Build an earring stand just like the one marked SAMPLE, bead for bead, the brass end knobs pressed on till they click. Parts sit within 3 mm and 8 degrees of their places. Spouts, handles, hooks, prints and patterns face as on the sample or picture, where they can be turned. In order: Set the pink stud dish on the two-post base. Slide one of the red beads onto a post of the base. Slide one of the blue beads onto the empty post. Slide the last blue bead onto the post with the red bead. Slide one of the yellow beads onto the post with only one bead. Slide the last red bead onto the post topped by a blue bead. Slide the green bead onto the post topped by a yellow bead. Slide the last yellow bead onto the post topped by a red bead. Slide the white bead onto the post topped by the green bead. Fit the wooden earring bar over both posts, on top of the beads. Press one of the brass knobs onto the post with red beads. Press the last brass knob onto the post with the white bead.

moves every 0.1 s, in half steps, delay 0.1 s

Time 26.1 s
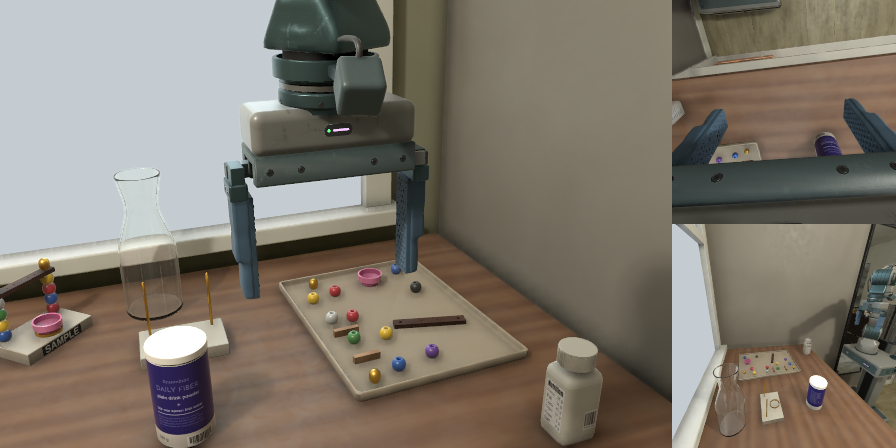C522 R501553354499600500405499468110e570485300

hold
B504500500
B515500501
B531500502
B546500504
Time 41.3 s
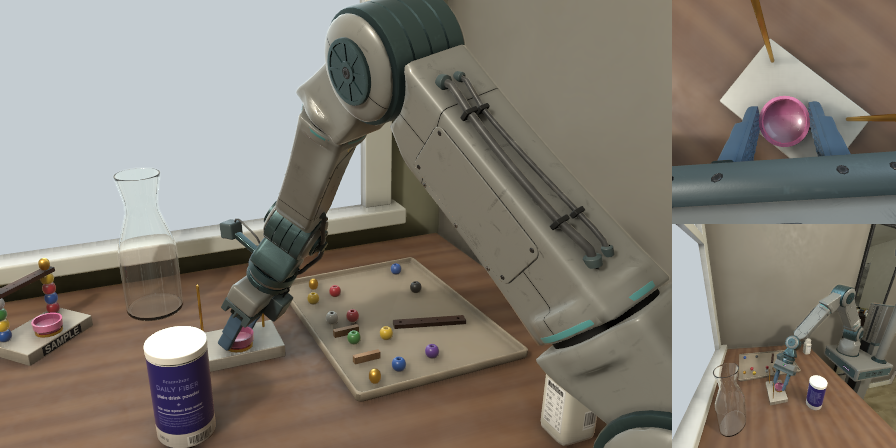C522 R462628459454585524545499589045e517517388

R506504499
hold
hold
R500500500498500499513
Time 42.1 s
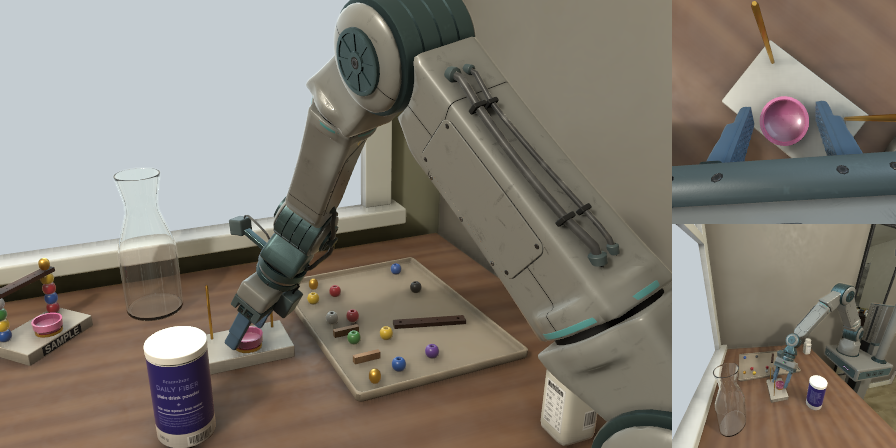C522 R465625459454586523545500589058e518515387

R499408504500500500474
R506404513
R518418524500502500500
R533444548500506500500
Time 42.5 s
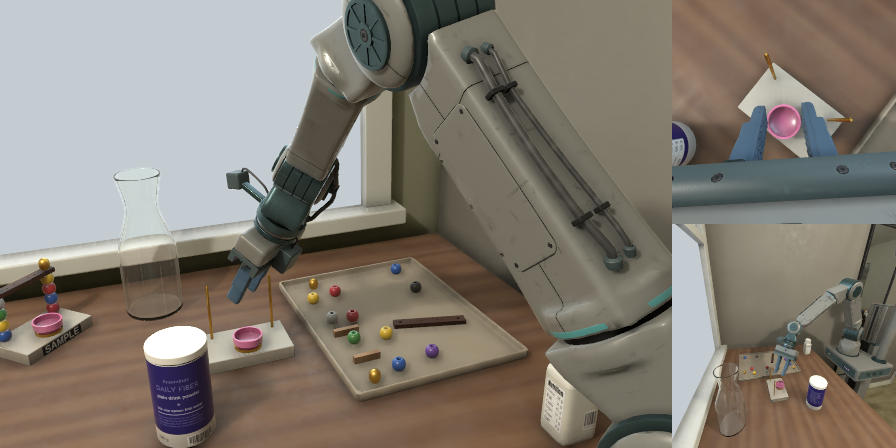C522 R465607460454586523545500589032e520508380

R547470570500508500500
R560494587500510500500
R565506594500510500500
R566524592500510500500
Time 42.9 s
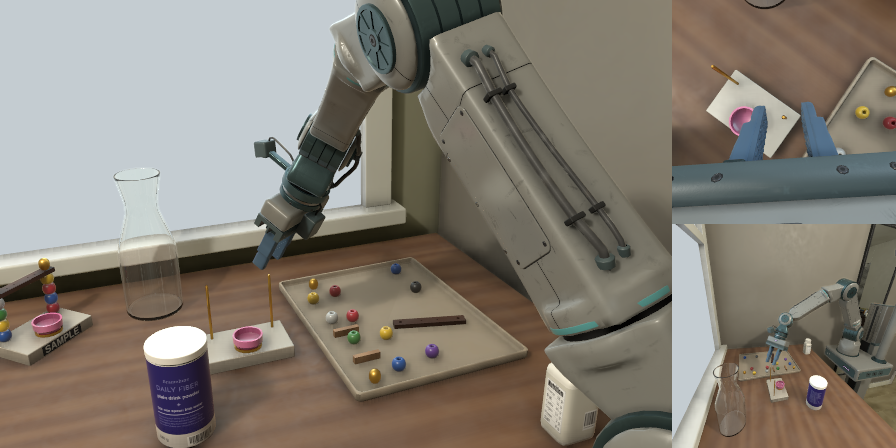C522 R475602475456586526550500587032e522509383

R562540587500510500500
R560556583500510500500
R558560579500508500500
R554560574500508500500
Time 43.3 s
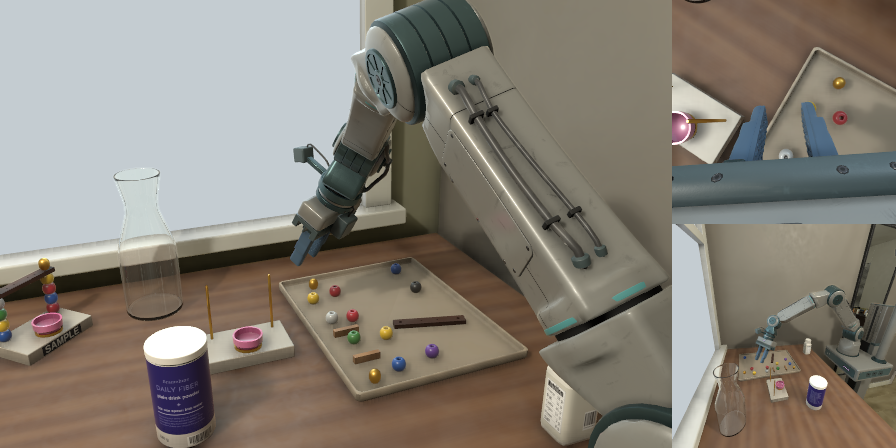C522 R488610492458586528556500583032e525519396

R549554568500508500500
R537542553
R526528537500504500500
R512514518
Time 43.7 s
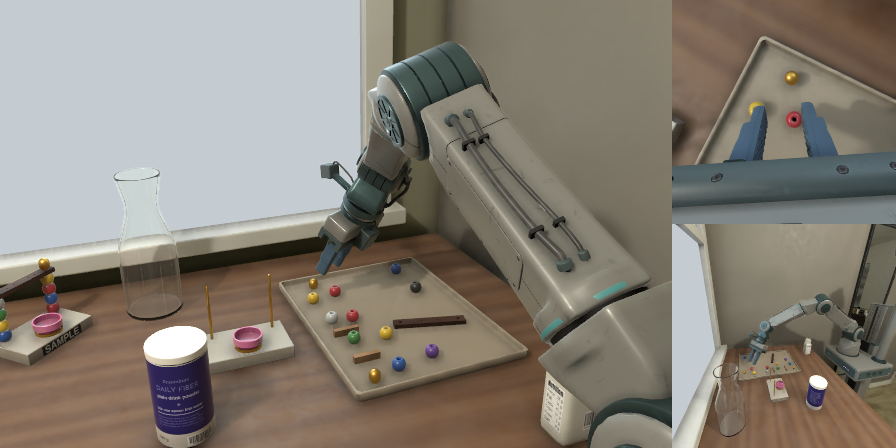C522 R497620505459586530559500581032e528530408

hold
R500500500
hold
R500502500
R500512500
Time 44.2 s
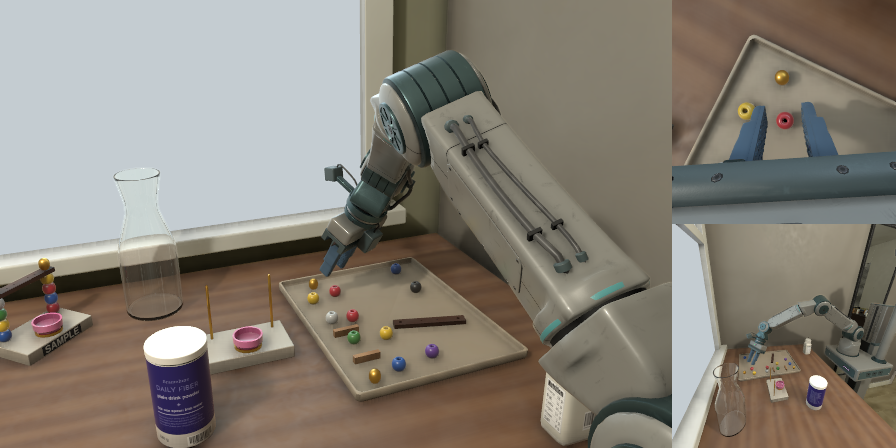C522 R498622507459586530560500580032e529533410

R500526500502500501500e495512504
R501538498
R499544497
R499540497
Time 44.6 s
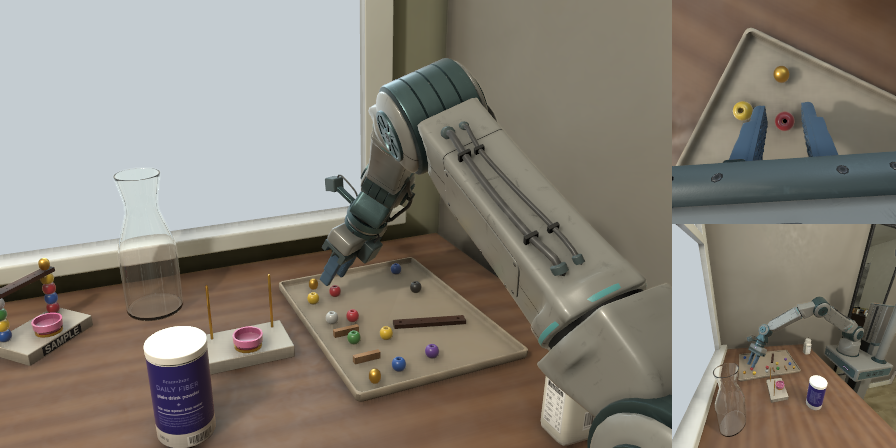C522 R498627506459586531560500580032e528535411

R498530499
R498514499
hold
hold
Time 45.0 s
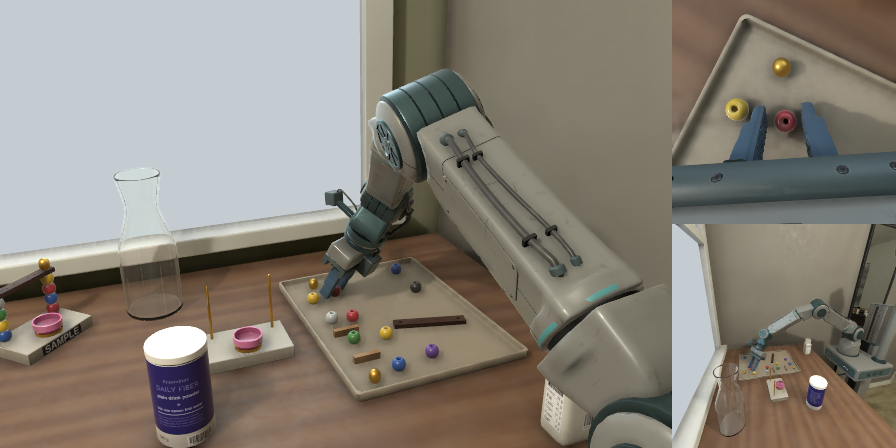C522 R498632506459586531560500580032e528538413

hold
R500500500502500501485
hold
hold
hold
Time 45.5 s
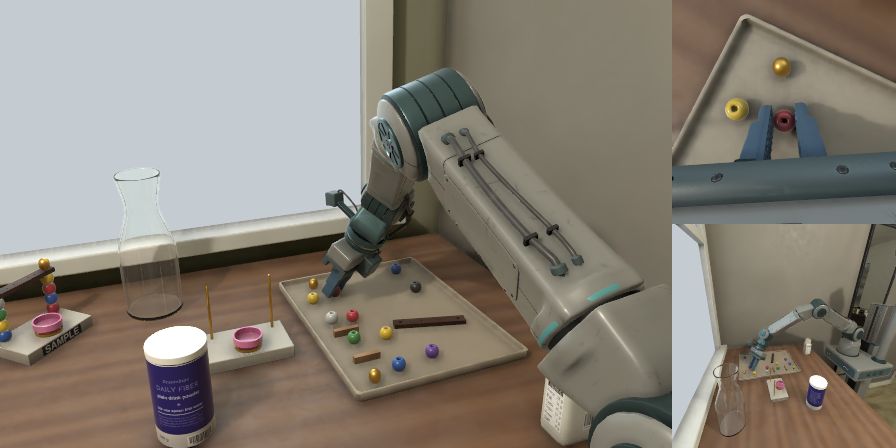C522 R498632506459585532560500580020e529537413

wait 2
R500490500
R500470500
R500442500
R500416500
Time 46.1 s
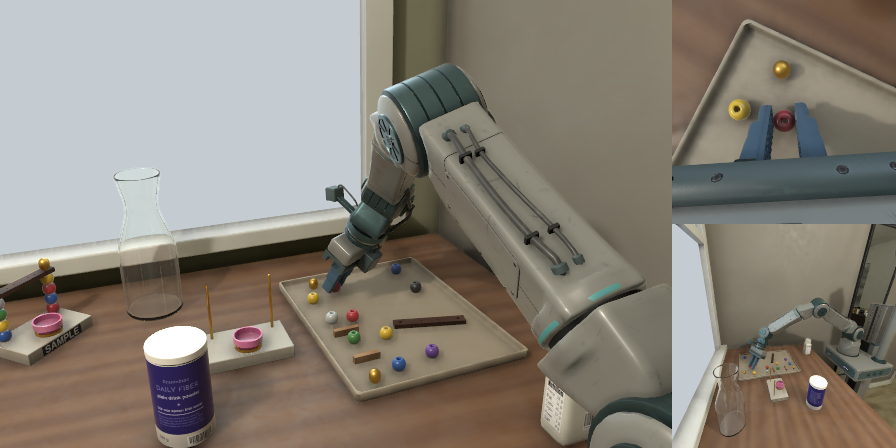C522 R498629506459585531560500580020e529536412

R493406488
R484408473
R469424449
R458446426
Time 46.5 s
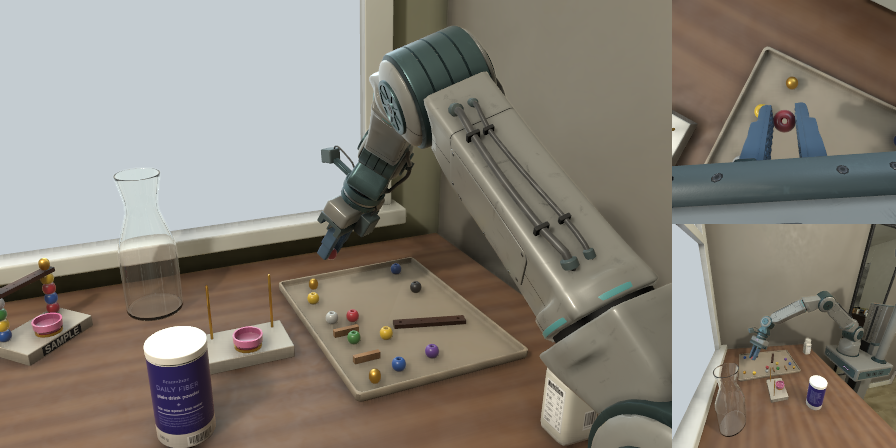C522 R496611503458585532560500580020e528527405

R447464410
R443472405498498499500
R444478408
R448486413
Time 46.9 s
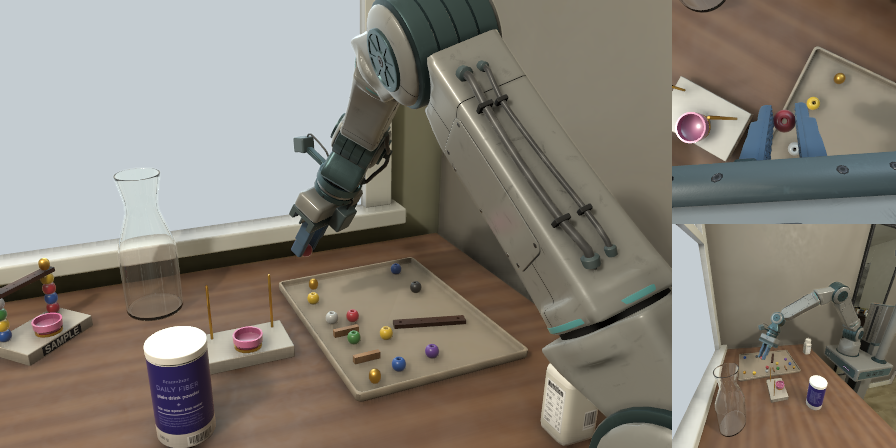C522 R487604487459585531560500580020e525514391

R456494425499498502500
R469498446
R482502469
R491502484
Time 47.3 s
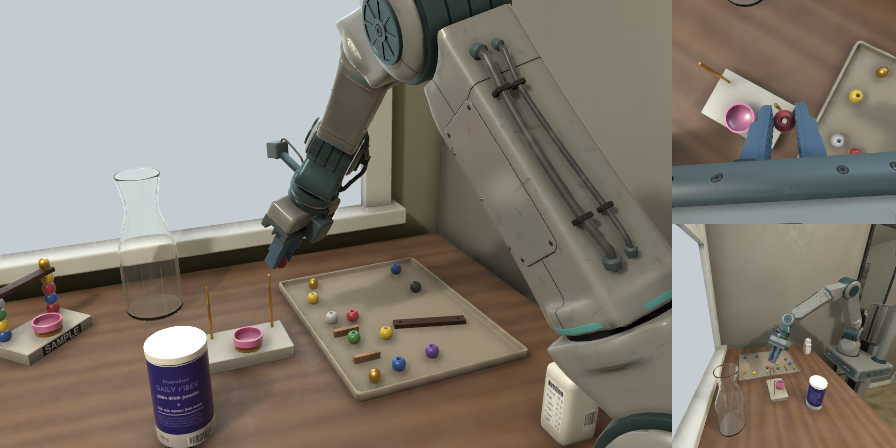C522 R477602471458585531559500581020e524507381

R498500496
hold
hold
hold
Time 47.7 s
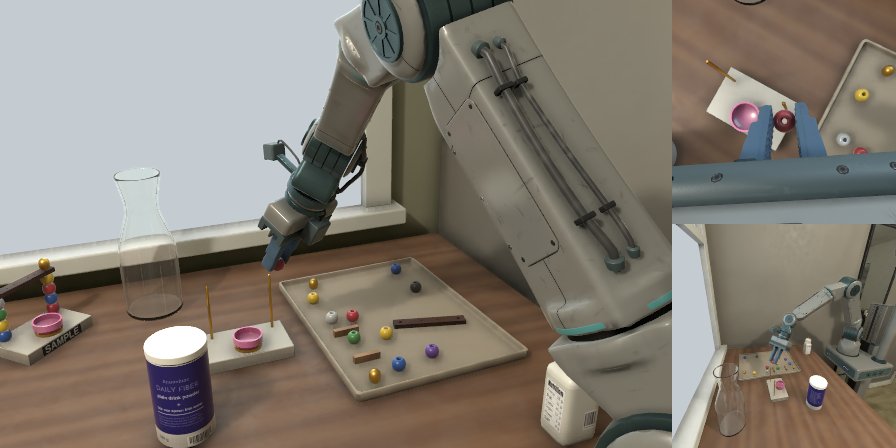C522 R477602470458585530559500581020e523507380

R491504506501500498500
R483508511
R478512514
R482510512
R490514508
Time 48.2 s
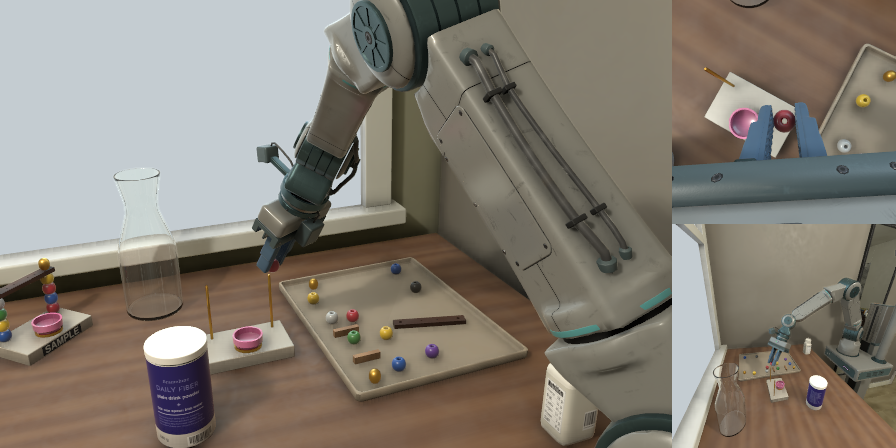C522 R474603472459586531559500581020e521509381

R496522502
R500530500
R502540501
R502556501e488522518
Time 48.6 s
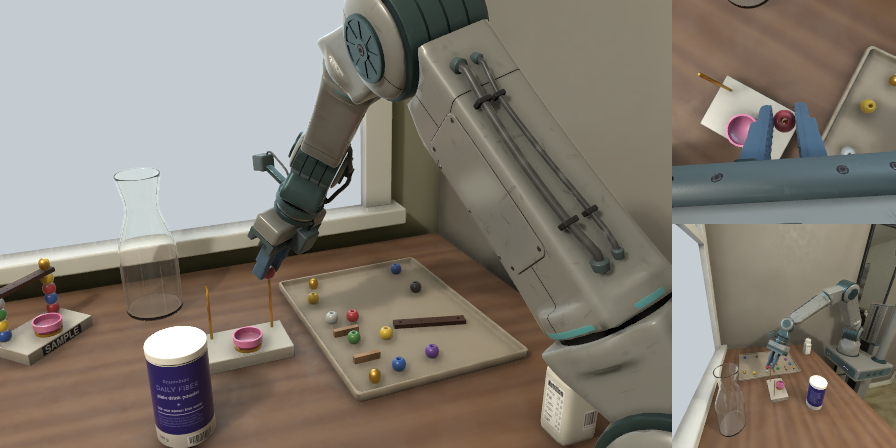C522 R472607473458586531559500581020e520511383

R500568500e486528524
R501570498e491528528
R503566499e499526531
R503554499e500522526
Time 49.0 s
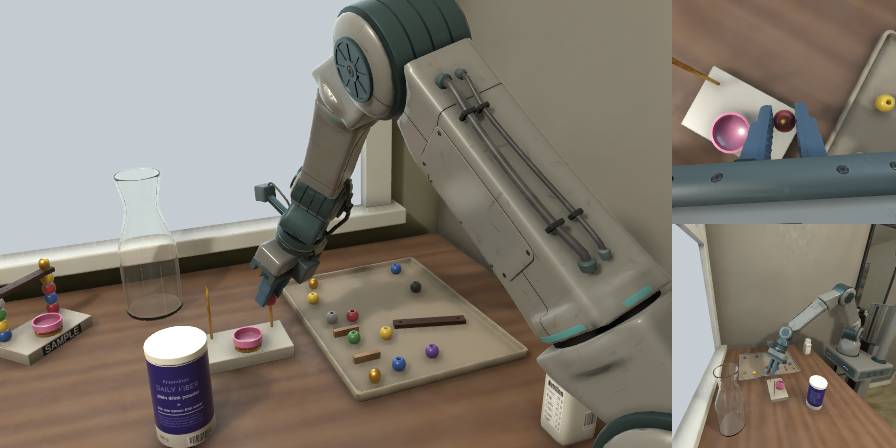C522 R472620473458586531559500581020e518516388

R500536500e501516517
R500518500e502508508
Re501502503
hold
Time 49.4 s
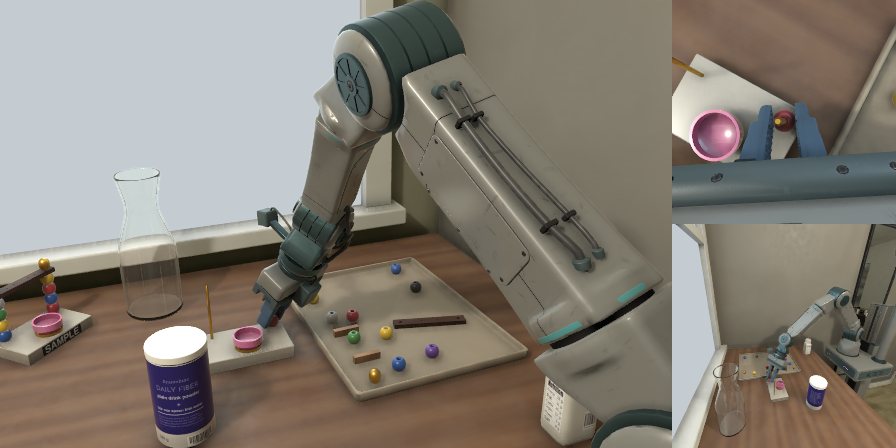C522 R473628473458585531559500581020e518520392

hold
R500498500498500499511
R500494500
R500476500
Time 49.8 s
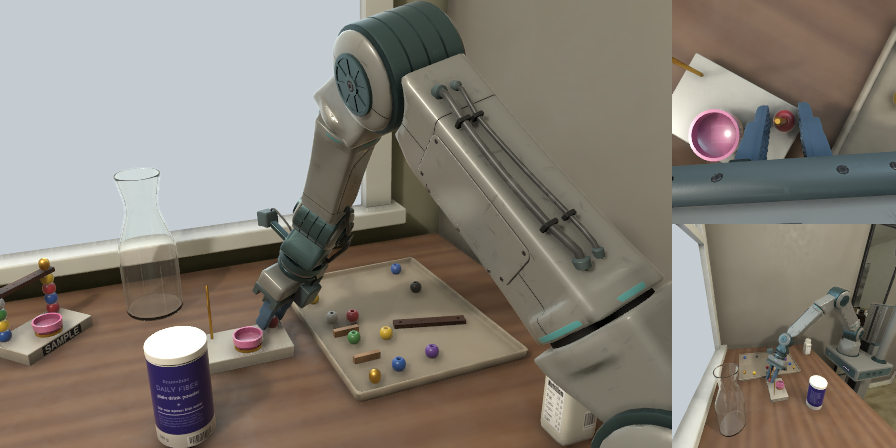C522 R473628473458586531559500581031e518520392

R500454500
R500426500
R500406500
R505400496
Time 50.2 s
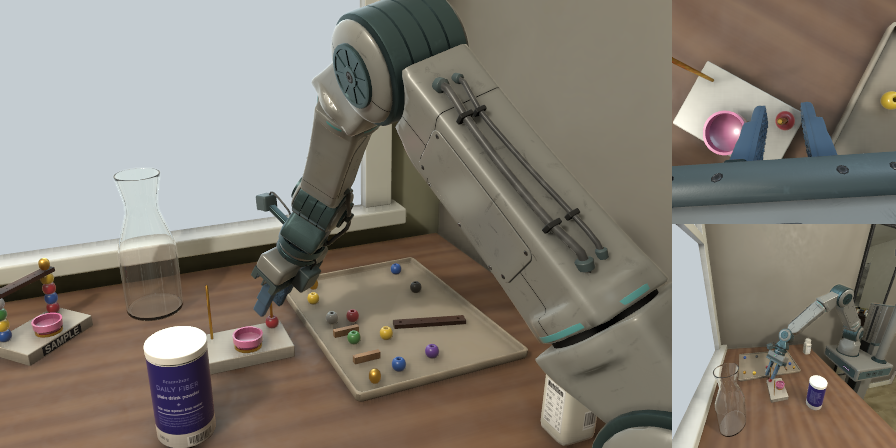C522 R473622473459586530559500581031e518516388

R516410491500496500500
R535442483500492500500
R554474473500486500500
R573506459500482500500
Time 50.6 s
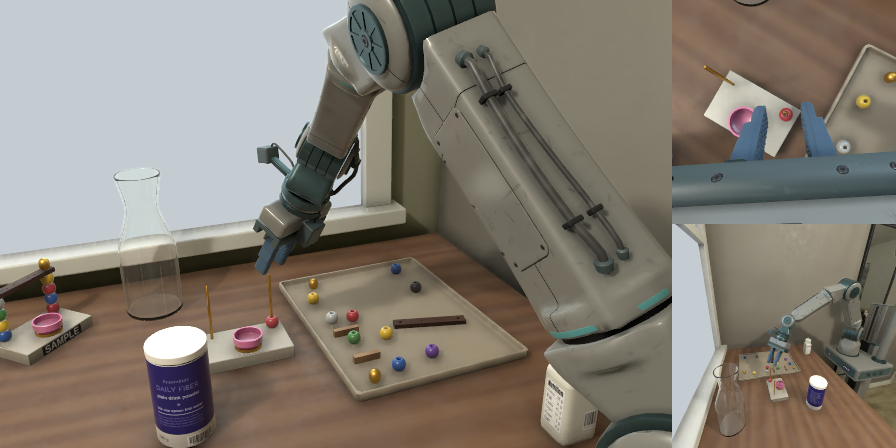C522 R476602471458586529557500582031e522508381

R587526452500478500500
R595540448498476499500
R594546449497476501500
R592548448497476501500
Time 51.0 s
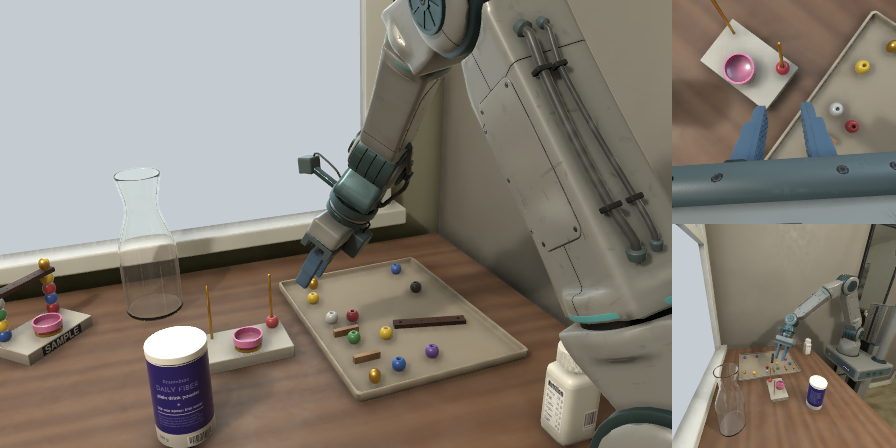C522 R490605463455586525546499589031e534502380

R592548448498476499500
R588544450498478499500
R580542455500480500500
R564532465500484500500
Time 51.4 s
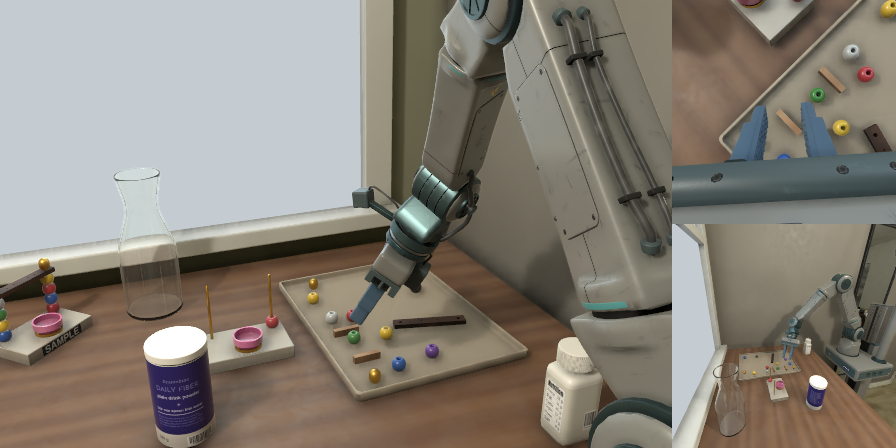C522 R511616452451586515530500596031e543501384

R544522477498488499500
R520512487
R508506496
R501500498500500500500
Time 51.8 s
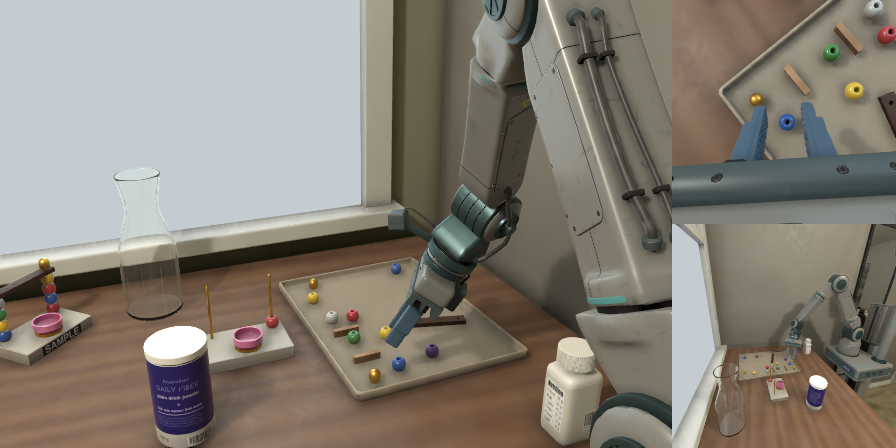C522 R521621447450586511521500598031e548501386

hold
hold
R501514503
R501528503
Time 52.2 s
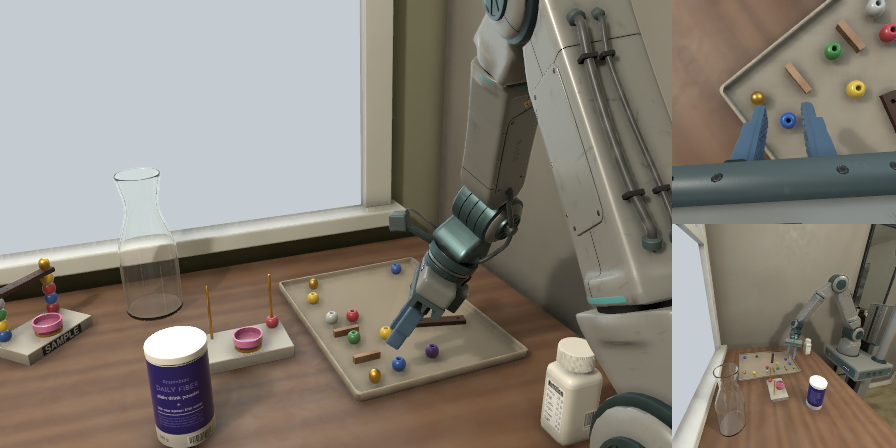C522 R521621446450586511521500598031e548501386

R501542503
R502544501
R500540500501498503500
R500530500e495520523
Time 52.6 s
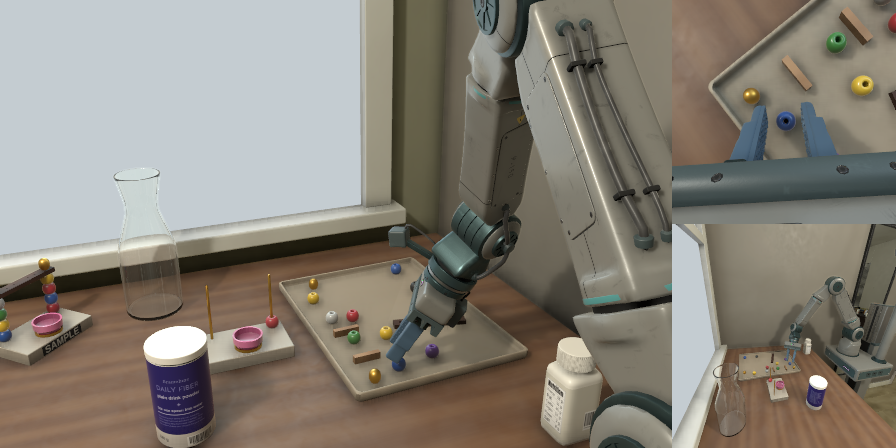C522 R521628447450586511521500598031e547505392

R502518501500500500500
hold
hold
hold
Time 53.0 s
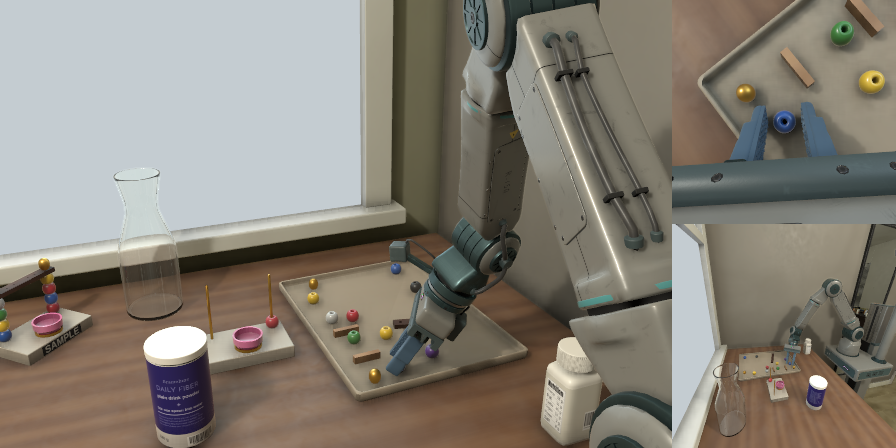C522 R521633447450586510521500598031e546508395

R500500500500500500486
hold
hold
hold
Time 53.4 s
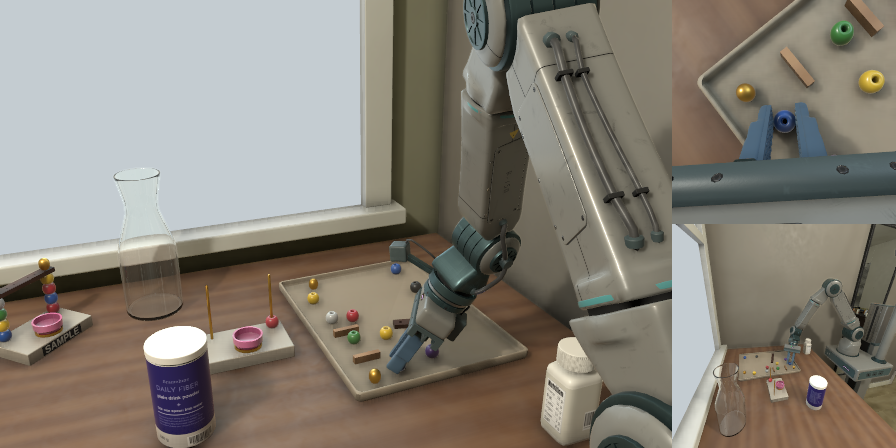C522 R521633447450586511521500598020e546508395

hold
R500500500500500500496
R500490500
R500470500
R493448500
R481430504500504500500
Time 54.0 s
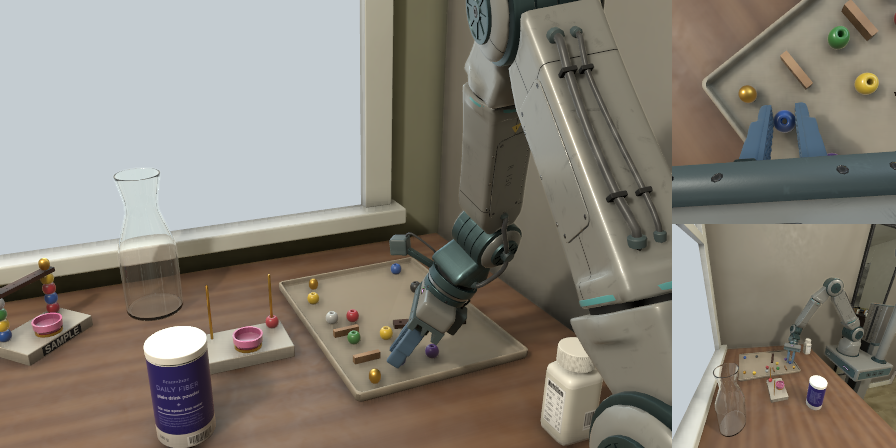C522 R521629447450586511521500598020e546506393

R460428510500508500500
R435438515500512500500
R413454519500514500500
R401464523500516500500
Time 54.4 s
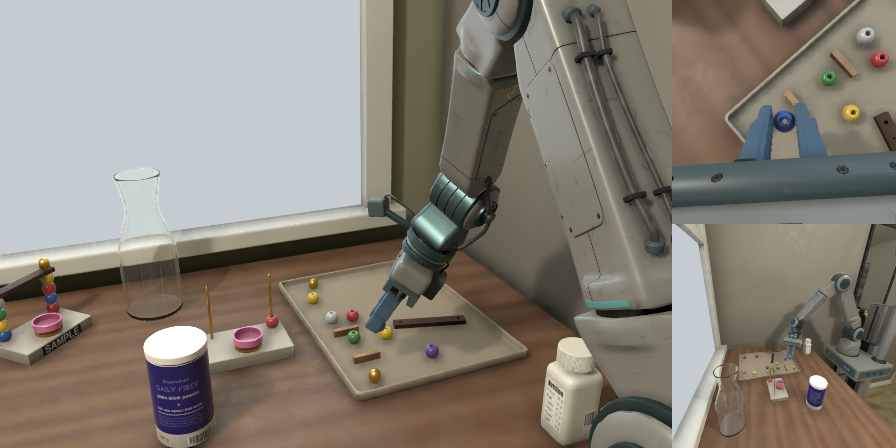C522 R512615449450586513527500596020e545500383

R398470524502518501500
R398472524502520501500
R396474523502520501500
R395472524500520500500
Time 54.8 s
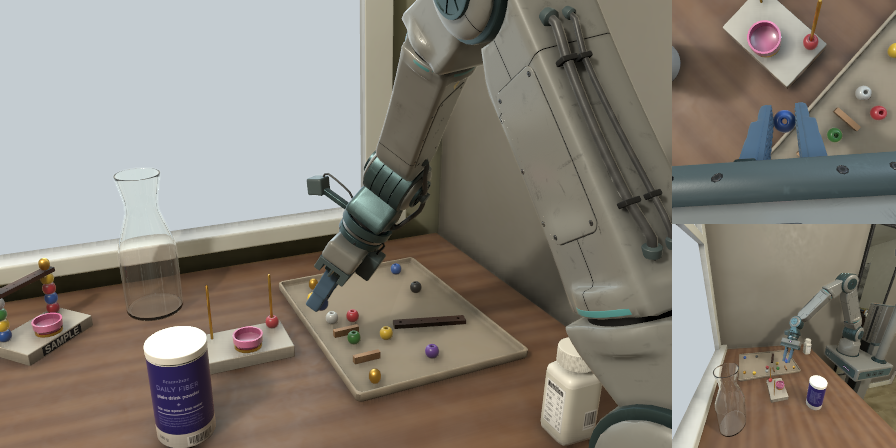C522 R491609454452586520539500592020e536500379

R396472523501518498500
R398472524503518499500
R401476523502518501500
R406480522502518501500
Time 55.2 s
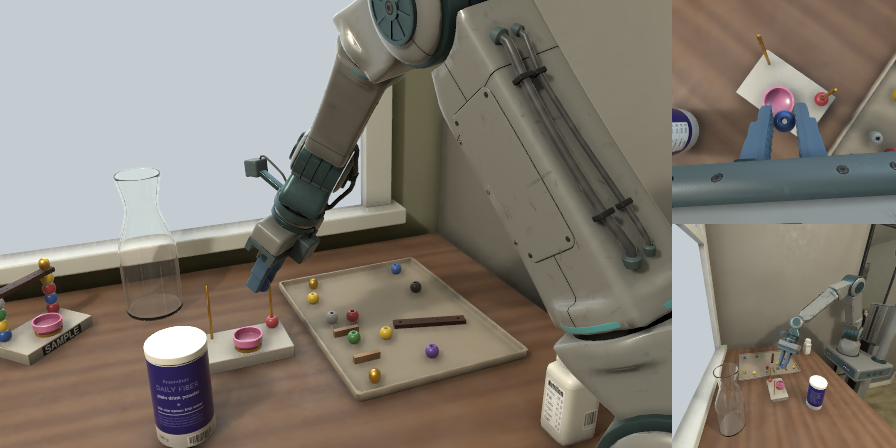C522 R469604458456586526550500586020e525504376

R421488517502516501500
R442496512502512501500
R468500508
R488500504
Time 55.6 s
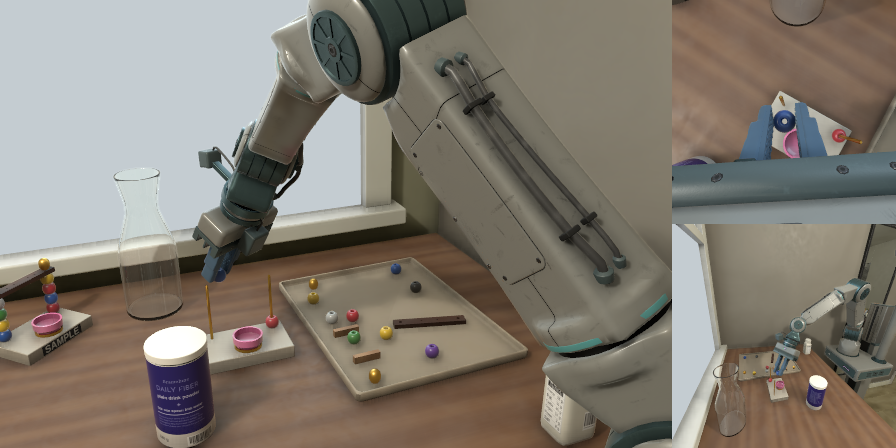C522 R455602461458586530558500581020e514509373

R497500501
R500500500
hold
R498502503
R487506508
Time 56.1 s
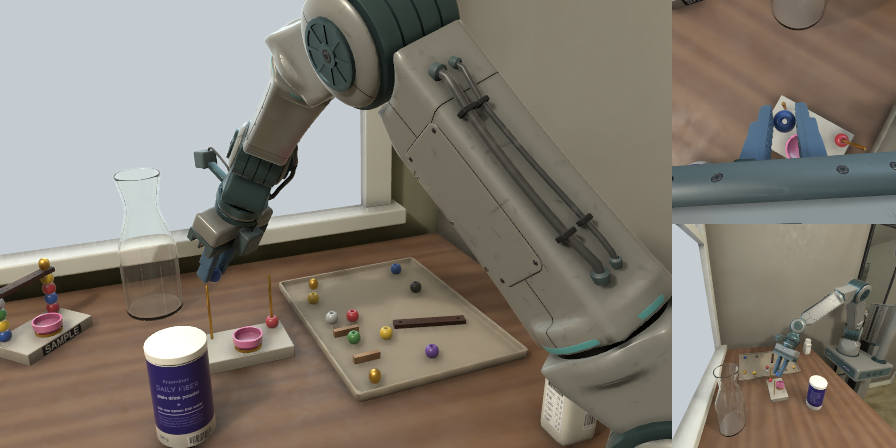C522 R454602461458585531559500581020e512510374

R482510512498500499500
R480512513
R486512510
R494518506
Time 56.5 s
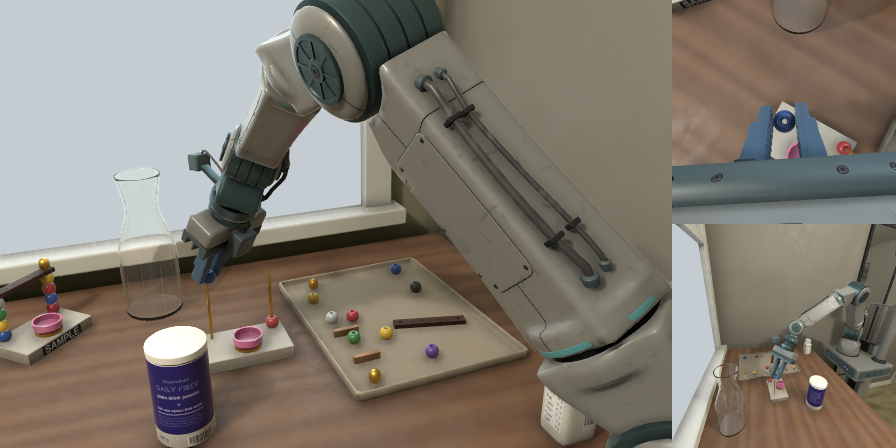C522 R451604463458586530558500581020e510513375

R499526502
R500536500
R501548498
R500562500
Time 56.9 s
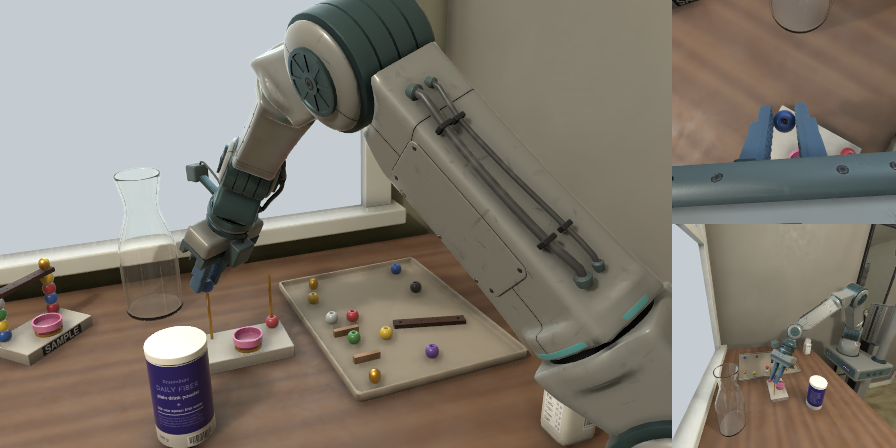C522 R450609464458586530559500581020e508516377

R501570498
R501572498
R501560498
R500544500
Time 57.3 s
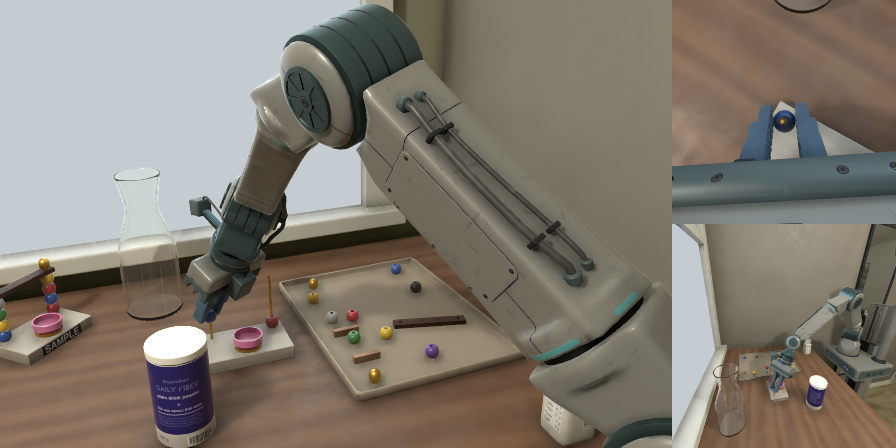C522 R450622464458586530559500581020e507521383

R500526500
hold
hold
R500500500500500500511
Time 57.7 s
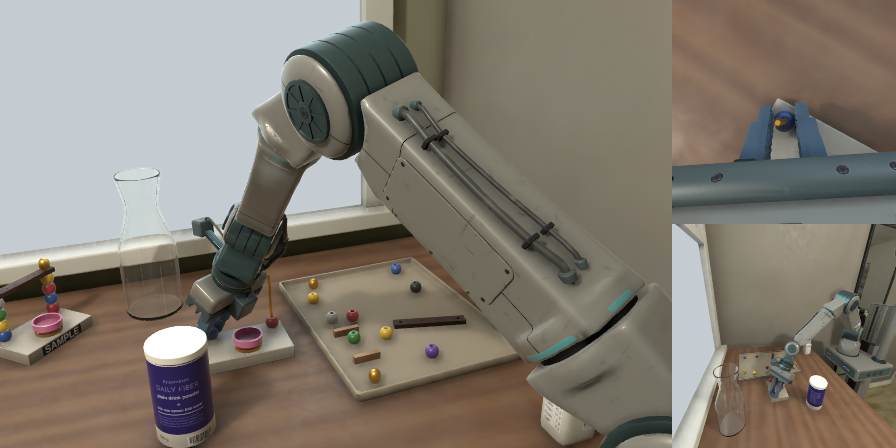C522 R450628464458586530559500581020e507524386

R500496500
R500478500
R500456500
R500430500
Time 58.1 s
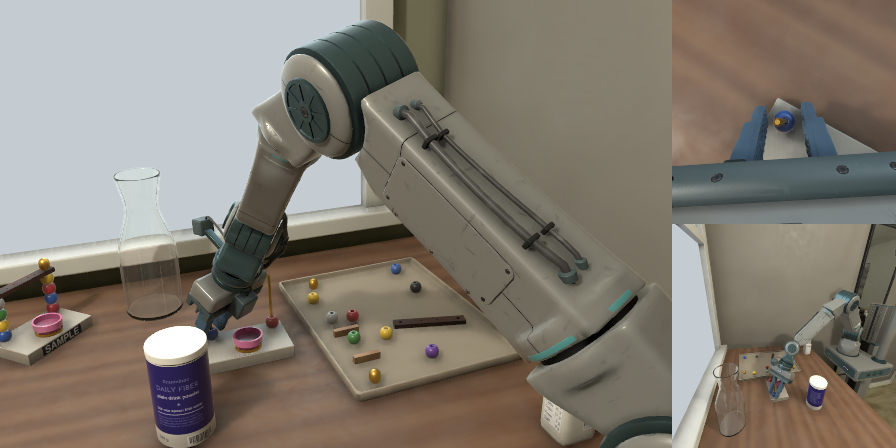C522 R450627464458586530559500581031e507523385

R501412503
R506406506
R516412513
R535436530498502499500
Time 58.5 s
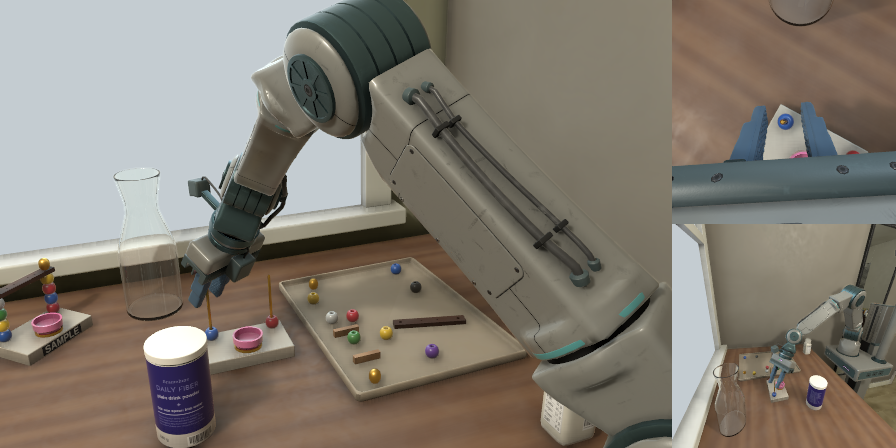C522 R450611464458586530558500581031e509517379

R554460545498504499500
R571484559499506502500
R581494566500506500500e526506537
R587500572500506500500e525512543
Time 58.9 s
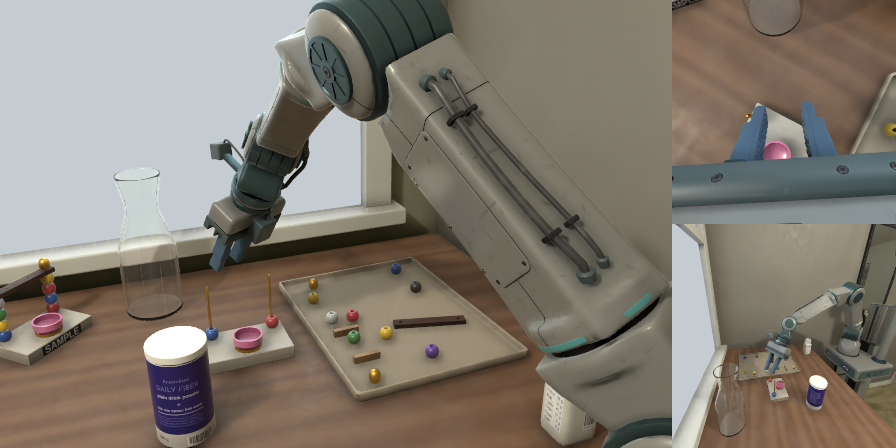C522 R460601472459586531560500580031e514514381

R585506571500506500500
R585514571500506500500
R585522568500506500500
R583528570500506500500
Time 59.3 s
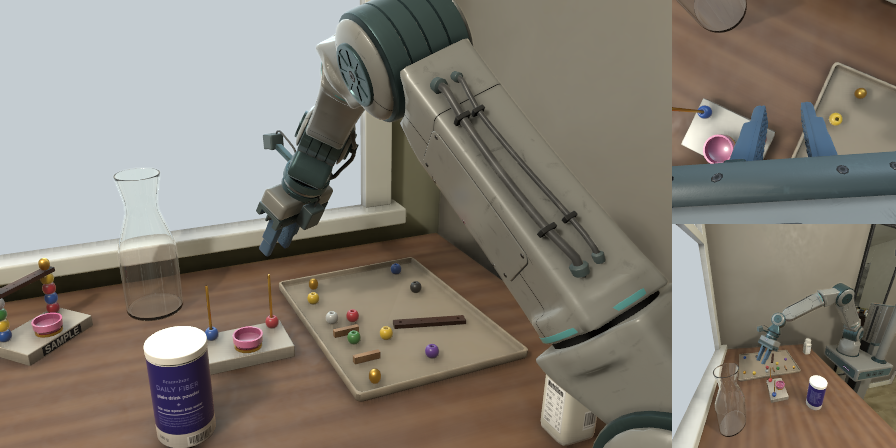C522 R477602487460586532564501577031e519517390

R585532568500506500500
R582532568500506500500
R581532566502506501500
R581532566502506501500
